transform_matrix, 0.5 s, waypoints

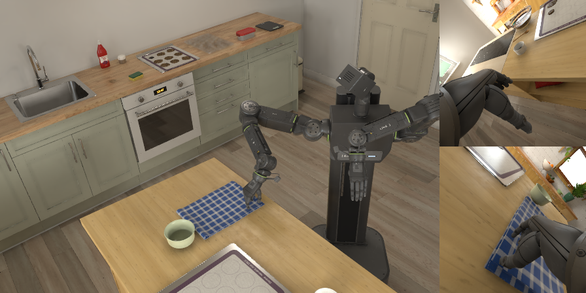R 367 -472 930, 0 0 -100, 71 -71 0, 30, tips 12 10 105, 13 69 105, 5 37 63, -9 34 56, -18 33 50. L 449 -65 1096, 0 0 -100, -100 0 0, 81, tips 13 10 103, 18 -89 104, 3 -90 105, -11 -90 102, -24 -88 86. Camera 1780 -265 2217, -81 -19 -56, -16 98 -10
right matrix: 0.706 0.708 0.001 0.367 0.708 -0.706 0.000 -0.472 0.001 0.000 -1.000 0.930; gripper: 0.030; thumb: 0.012 0.010 0.105; index: 0.013 0.069 0.105; middle: 0.005 0.037 0.063; ring: -0.009 0.034 0.056; little: -0.018 0.033 0.050
left matrix: 0.001 -1.000 -0.002 0.449 -1.000 -0.001 0.002 -0.065 -0.002 0.002 -1.000 1.096; gripper: 0.081; thumb: 0.013 0.010 0.103; index: 0.018 -0.089 0.104; middle: 0.003 -0.090 0.105; ring: -0.011 -0.090 0.102; little: -0.024 -0.088 0.086

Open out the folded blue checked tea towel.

right matrix: 0.706 0.708 0.001 0.368 0.708 -0.706 0.001 -0.472 0.001 0.000 -1.000 0.924; index: 0.013 0.069 0.106
left matrix: 0.001 -1.000 -0.001 0.449 -1.000 -0.001 0.002 -0.065 -0.002 0.001 -1.000 1.096
